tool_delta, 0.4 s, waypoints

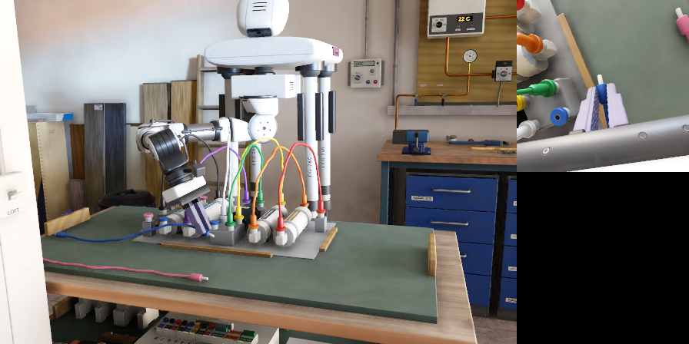R -142 344 1109, 40 91 -12, -50 10 -86, 13. Base. Camera 429, 0 18 98, 100 2 0

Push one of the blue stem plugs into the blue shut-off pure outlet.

R489489470500466539487
